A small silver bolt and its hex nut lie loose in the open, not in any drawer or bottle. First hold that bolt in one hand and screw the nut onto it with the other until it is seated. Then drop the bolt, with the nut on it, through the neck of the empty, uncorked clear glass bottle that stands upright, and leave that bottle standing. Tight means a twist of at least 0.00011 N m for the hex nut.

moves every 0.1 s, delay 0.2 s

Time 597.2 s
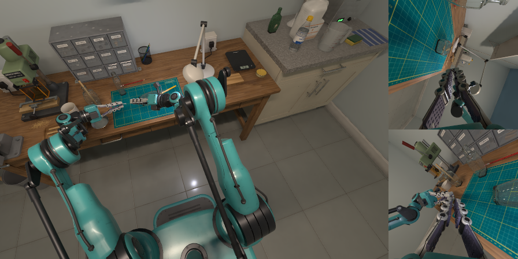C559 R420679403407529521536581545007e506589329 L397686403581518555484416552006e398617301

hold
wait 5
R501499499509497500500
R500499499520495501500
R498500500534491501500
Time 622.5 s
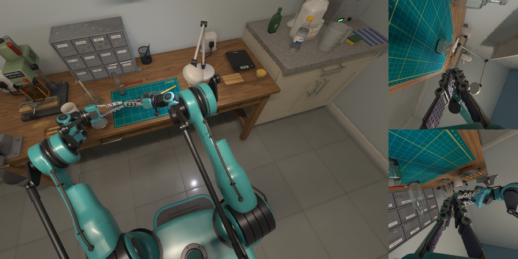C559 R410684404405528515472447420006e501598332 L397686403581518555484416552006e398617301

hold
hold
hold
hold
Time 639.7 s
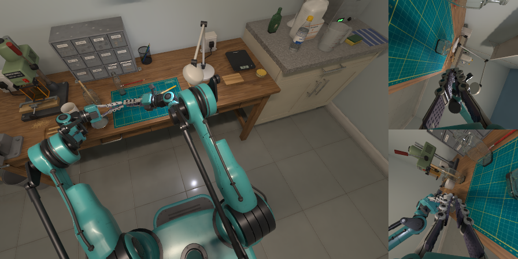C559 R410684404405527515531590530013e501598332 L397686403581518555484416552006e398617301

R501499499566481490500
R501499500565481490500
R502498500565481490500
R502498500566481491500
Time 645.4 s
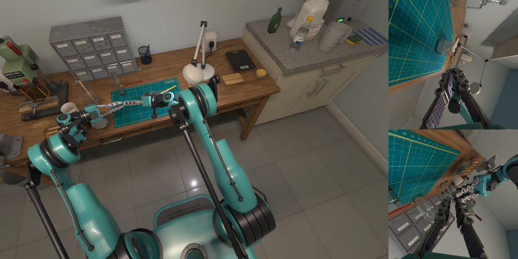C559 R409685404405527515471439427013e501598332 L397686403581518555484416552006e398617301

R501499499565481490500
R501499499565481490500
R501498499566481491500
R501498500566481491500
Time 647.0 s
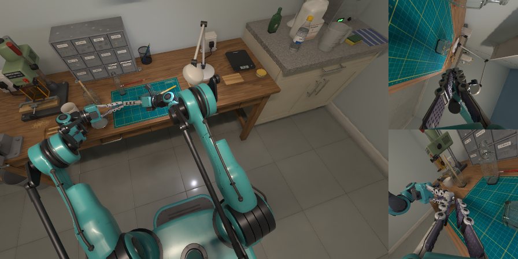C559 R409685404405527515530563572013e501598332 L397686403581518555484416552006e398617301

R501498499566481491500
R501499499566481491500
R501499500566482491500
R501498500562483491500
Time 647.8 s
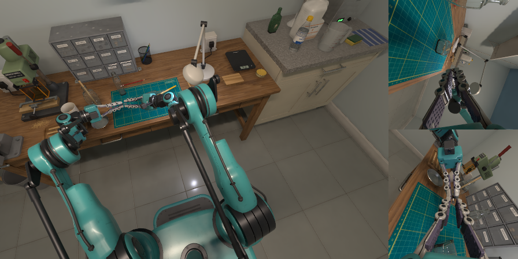C559 R409685405405527515491429570013e501598332 L397686403581518555484416552006e398617301

hold
hold
hold
R502498499497501501500
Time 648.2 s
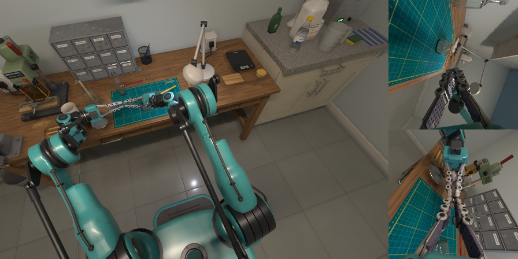C559 R409685405405527515488424564006e501598332 L397686403581518555484416552007e398617301

R502498499479506503500
R501498499459512506500
R501498499443516508500
R501498499437518510500
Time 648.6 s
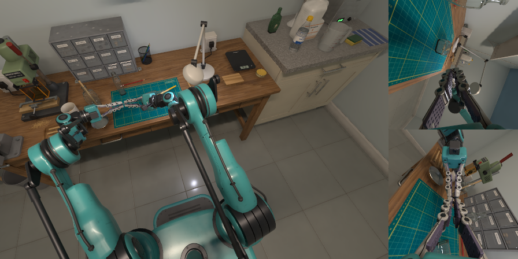C559 R409685405405527515492433574006e501598332 L397686403581518555484416552007e398617301

R501498499435519510500
R501498499435519510500
R501498499435518510500
R501498499435518510500
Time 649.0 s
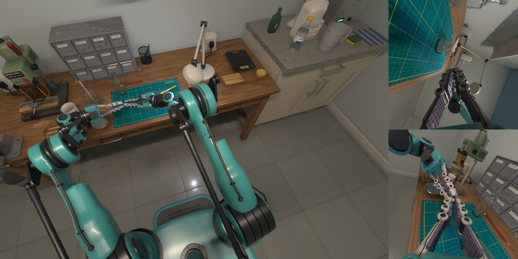C559 R409685405405527515516499599006e501598332 L397686403581518555484416552006e398617301

R502498500434518510500
R502498500434519510500
R502498500434519510500
R501498499435519510500
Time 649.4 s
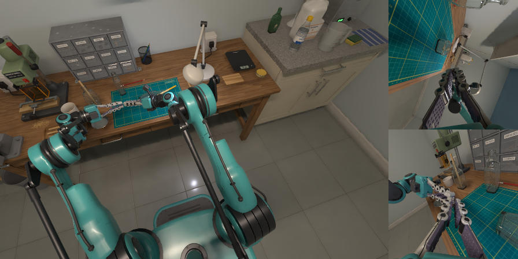C559 R409685405405527515530569566006e501598332 L397686403581518555484416552007e398617301

R501498499435519510500
R501498499435518510500
R501498499434518510500
R501498500434518510500
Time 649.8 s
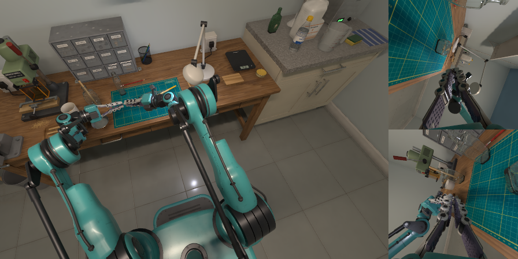C559 R409685405405527515528596502006e501598332 L397686403581518555484416552007e398617301

R501498500434519510500
R502498499435519510500
R502498499435519510500
R501498499435519510500
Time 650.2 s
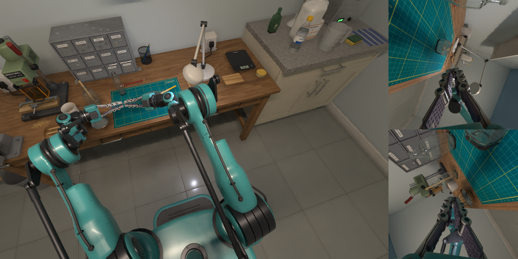C559 R409685405405527515510571430006e501598332 L397686403581518555484416552007e398617301

R501498499435519510500
R501498499434519510500
R501498499434519510500
R501498500434518510500
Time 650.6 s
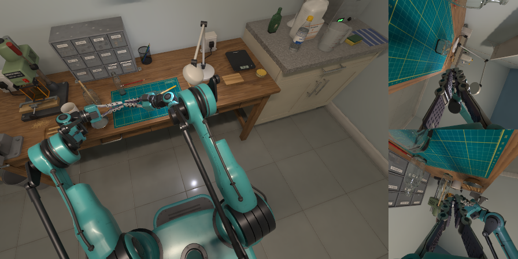C559 R409685405405527515482493402006e501598332 L397686403581518555484416552007e398617301

R501498500435518510500
R502498500438518509500
R502498499456513506500
hold
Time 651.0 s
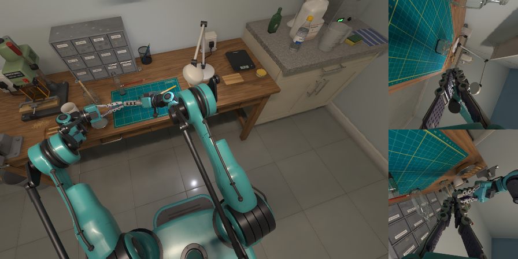C559 R409685405405527515470426440006e501598332 L397686403581518555484416552006e398617301

hold
R501498499498501501500
hold
hold
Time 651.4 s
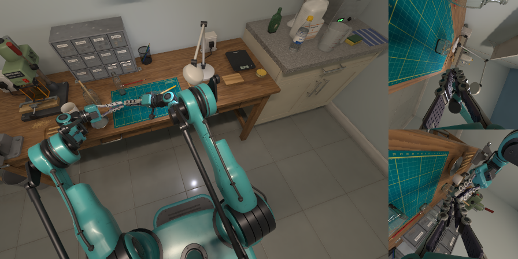C559 R409685405405528515469411467006e501598332 L397686403582518555484416552007e398617301

R501498499500500500510
R501498500500500500507
hold
hold
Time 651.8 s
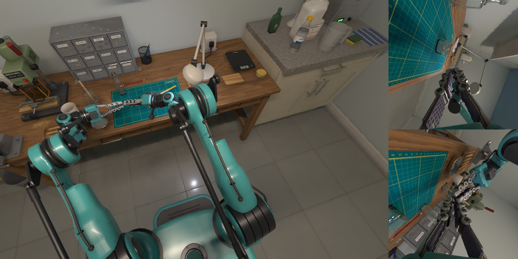C559 R409685404405527515469411467008e501598332 L397686403581518555484416552007e398617301

R502498499511496498500
R502498499532491495500
R501498499550485493500
R501498499561483492500
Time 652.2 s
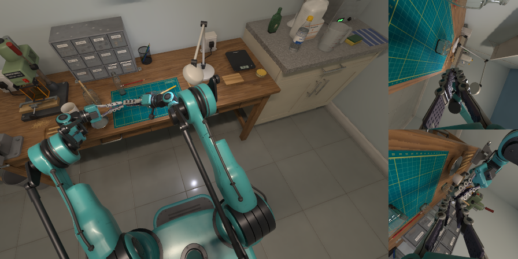C559 R409685405405528515469414461013e501598332 L397686403581518555484416552006e398617301

R501498500564481491500
R501499500565481490500
R501498500566481490500
R501498499566481491500
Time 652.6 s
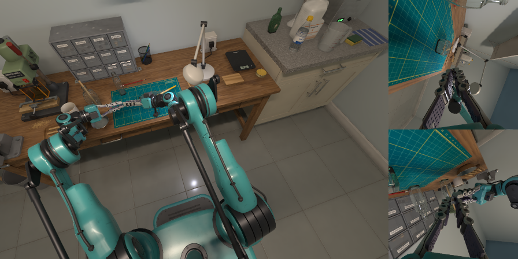C559 R409685405405527515475463410013e501598332 L397686403581518555484416552006e398617301

R501498499566481491500
R501498499565481491500
R501498499565482490500
R501498499565482490500
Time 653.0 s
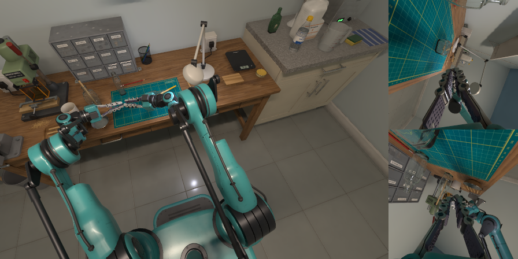C559 R409685405405527515497539408013e501598332 L397686403581518555484416552006e398617301

R501498499566481490500
R501498500566481491500
R501498500566481491500
R502499500565481491500
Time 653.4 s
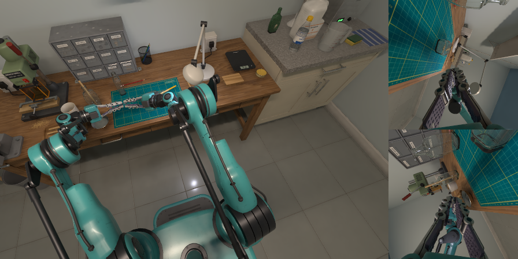C559 R409685404405528515520590462013e501598332 L397686403581518555484416552006e398617301

R502498499565481490500
R501498499566481490500
R501498499566482490500
R501498499566482491500
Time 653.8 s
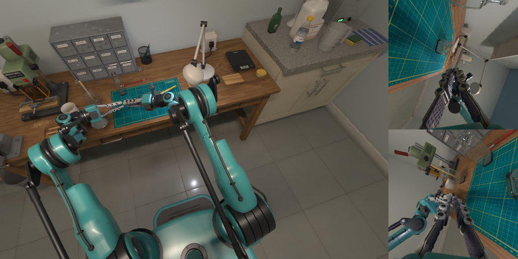C559 R409685405405527515531587539013e501598332 L397686403581518555484416552006e398617301

R501498500565481491500
R501498500565481490500
R501498500566481490500
R501498499566481490500
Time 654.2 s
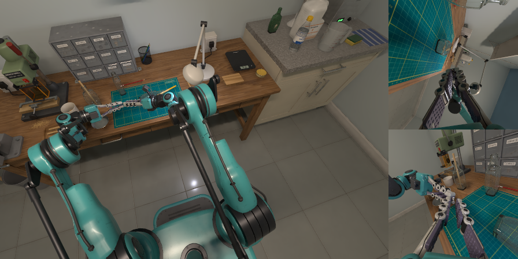C559 R409685405405527515523530593013e501598332 L397686403581518555484416552006e398617301

R501498499566481491500
R501498499565481491500
R501499499554485492500
R501499499534491495500
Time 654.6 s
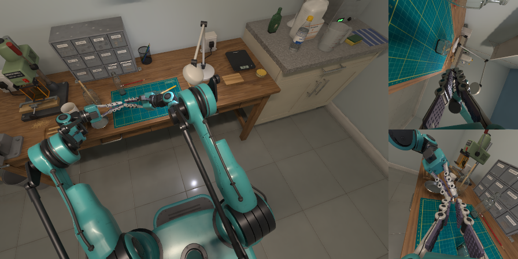C559 R409685405405527515501455589013e501598332 L397686403581518555484416552006e398617301

R501498499
hold
R501498500501500500487
hold
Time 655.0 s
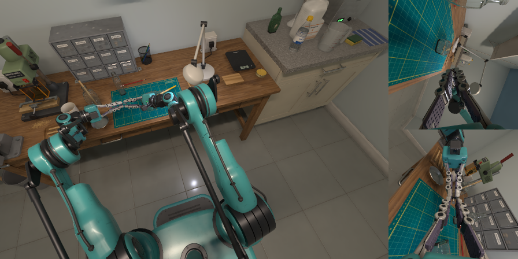C559 R409685404405528515489425565013e501598332 L397686403581518555484416552006e398617301

hold
hold
hold
hold
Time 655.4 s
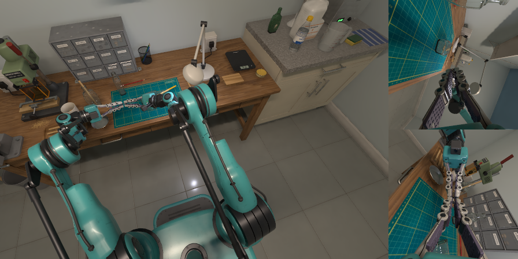C559 R409685405405528515488424564006e501598331 L397686403581518555484416552006e398617301

R502498499489503502500
R502498499468509505500
R501498499450514508500
R501498500439517509500
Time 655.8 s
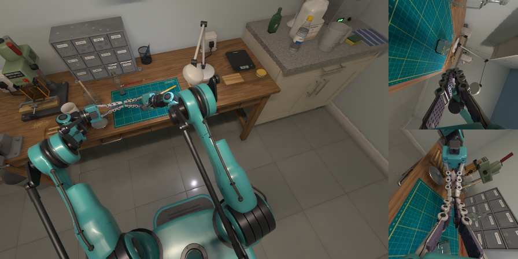C559 R409685405405527515493433574006e501598332 L397686403581518555484416552007e398617301

R501498500436518510500
R501498499435519510500
R501498499435519510500
R501498499435519510500
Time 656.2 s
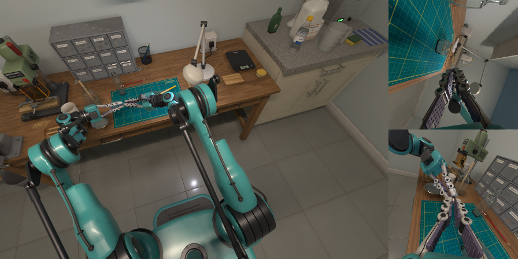C559 R409685405405527515515499599006e501598332 L397686403581518555484416552007e398617301

R501498499434518510500
R501498500434518510500
R501498500434518510500
R501498500435519510500
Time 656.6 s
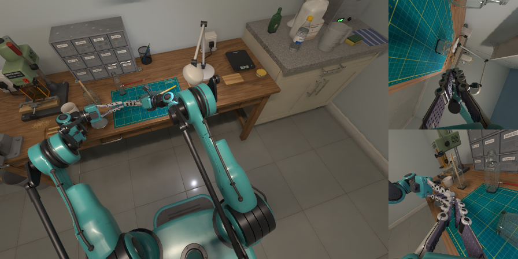C559 R409685405405527515530569566006e501598332 L397686403581518555484416552006e398617301

R502498499435519510500
R502498499435519510500
R501498499434519510500
R501498500434519510500
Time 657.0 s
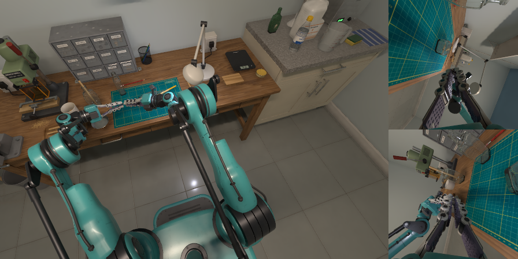C559 R409685405405527515528596503006e501598332 L397686403581518555484416552007e398617301

R501498499435518510500
R501498499435518510500
R501498499435519510500
R501498500434519510500
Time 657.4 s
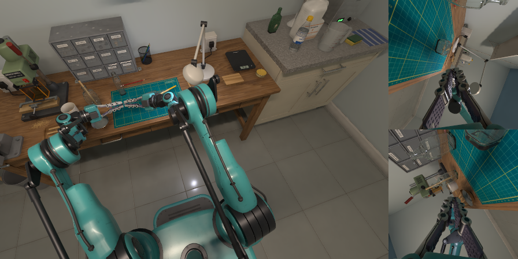C559 R409685405405527515510571431006e501598332 L397686403581518555484416552006e398617301

R501498499434519510500
R501498499435519510500
R502498499435519510500
R501498499435519510500
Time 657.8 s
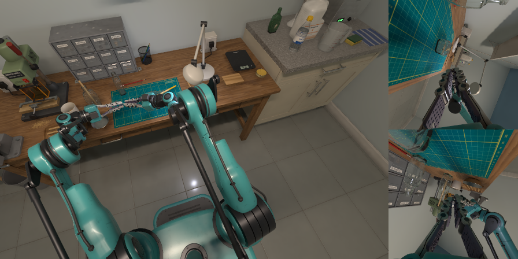C559 R409685405405527515482493402006e501598332 L397686403581518555484416552006e398617301

R501498500434519510500
R501498500434518510500
R501498500446515508500
R502498499467510505500
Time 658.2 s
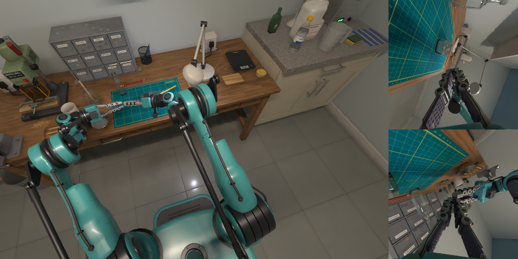C559 R409685405405527515469426440006e501598332 L397686403581518555484416552006e398617301

hold
R501498499
hold
hold
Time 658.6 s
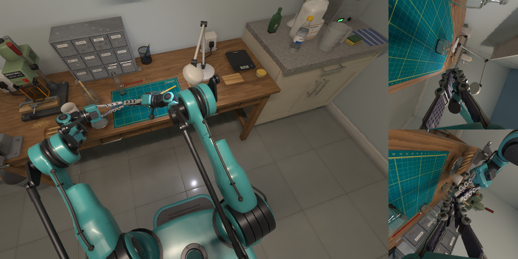C559 R409685404405528515469411467006e501598331 L397686403581518555484416552007e398617301

R501498499500500500510
R502498499500500500507
hold
hold
R501498500503499500500
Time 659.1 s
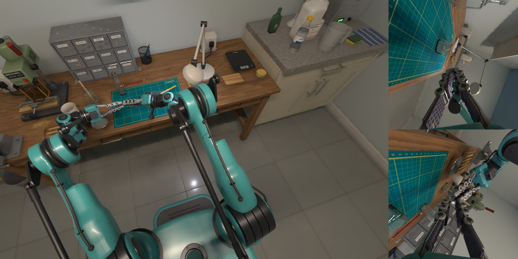C559 R409685404405528515469411467016e501598331 L397686403581518555484416552006e398617301

R501498500521494497500
R501498500541488494500
R501498499557483492500
R501498499563482491500
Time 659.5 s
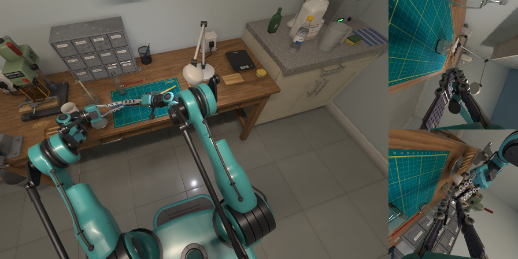C559 R409685405405528515469414461015e501598332 L397686403581518555484416552006e398617301

R501498499565481491500
R501498499565481491500
R501498500566481490500
R501499500566481490500
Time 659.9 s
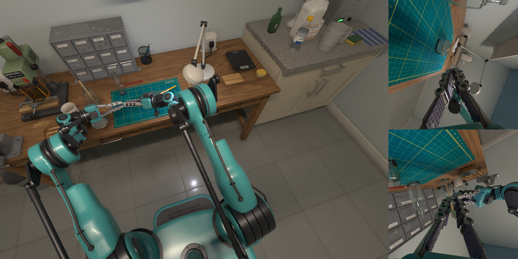C559 R409685404405527515477472407013e501598332 L397686403581518555484416552006e398617301

R501499500566481490500
R501498499565481491500
R501498499565481491500
R501498499565481491500
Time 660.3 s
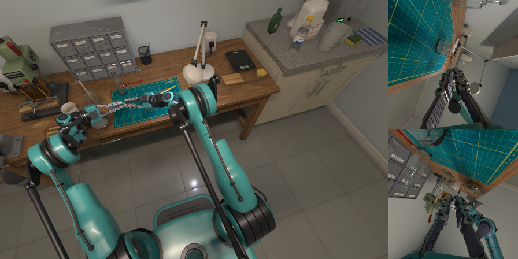C559 R409685405405528515497539408013e501598332 L397686403581518555484416552006e398617301

R501498499566482490500
R501498500566482490500
R501498499566481490500
R501498499565481490500
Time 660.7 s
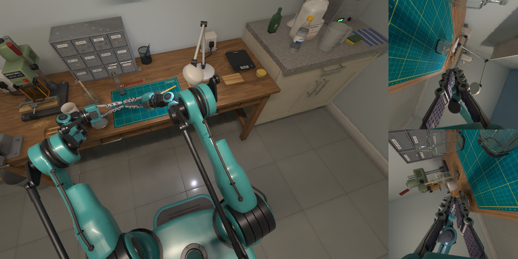C559 R409685405405527515522593471013e501598332 L397686403581518555484416552006e398617301

R501498500565481491500
R501498500565481491500
R501498500566481491500
R502498499566481490500
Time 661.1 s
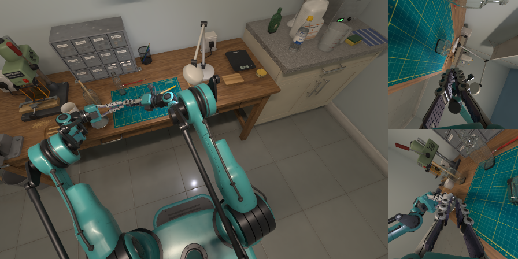C559 R409685405405527515531582548013e501598332 L397686403581518555484416552006e398617301

R502498499566482490500
R501498499566482490500
R501498499566481491500
R501498499565481490500
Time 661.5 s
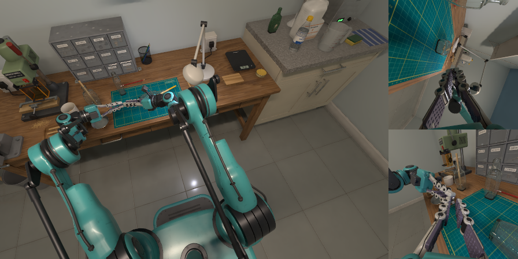C559 R409685405405527515523530593013e501598332 L397686403581518555484416552006e398617301

R501498500565481490500
R501498500562482491500
R501498499544487494500
R501499499524493497500
